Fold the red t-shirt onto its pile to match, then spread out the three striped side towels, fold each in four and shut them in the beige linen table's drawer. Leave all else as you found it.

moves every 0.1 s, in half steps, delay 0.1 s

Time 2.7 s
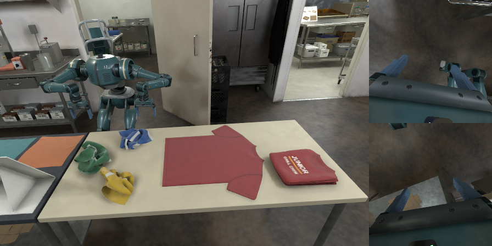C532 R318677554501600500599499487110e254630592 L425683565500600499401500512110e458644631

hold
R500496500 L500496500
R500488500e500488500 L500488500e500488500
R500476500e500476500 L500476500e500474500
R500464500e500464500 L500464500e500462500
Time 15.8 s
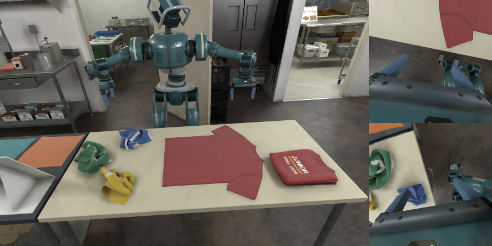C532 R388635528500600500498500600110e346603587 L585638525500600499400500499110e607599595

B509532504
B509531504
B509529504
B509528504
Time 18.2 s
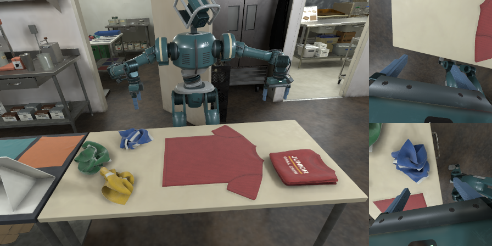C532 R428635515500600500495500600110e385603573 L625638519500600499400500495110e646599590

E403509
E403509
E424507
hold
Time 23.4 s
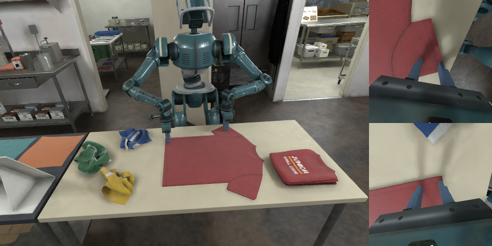C532 R469682488501600500496500600040e415620541 L556681512500600500496500600040e617626555

R500508500 L500506500
R500506500 L500506500
R500506500 L500508500
R500508500
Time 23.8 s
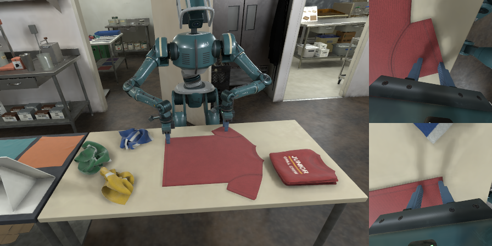C532 R469683488501600499496501600040e415621541 L555682512500600500496500600040e617626555

R500508500 L502506502
R500508500
L500506500
hold
R500508500500498500493 L500506500502500500493
hold
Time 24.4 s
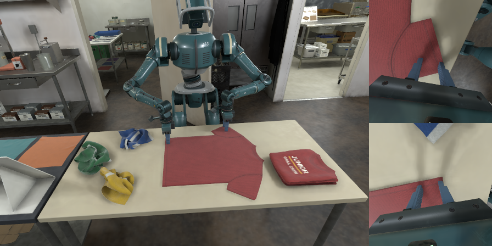C532 R469683488500600500496501600040e415621541 L555682512499600500496500600040e617626555

R500506500
L502506502500500498500
R500506500500500500496 L502506502500500498497
hold
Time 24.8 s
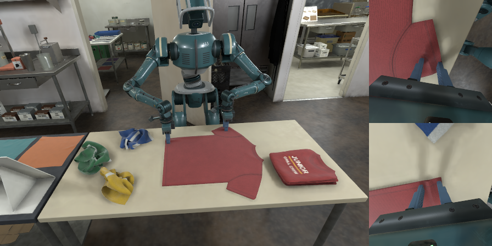C532 R469683488500600499496501600029e415621541 L555682512500600500496500600030e617626555

R500506500500500500495 L500508500500500500493
hold
R500508502 L502506502
hold
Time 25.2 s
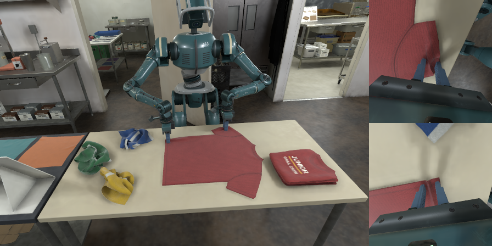C532 R469683488500600499496501600025e415621541 L555682512500600499496501600024e617626555

R500508502502500500495 L500506500502500500496
R500506502
R500506500500500500494 L502508500500500500495
R500508500500500500500
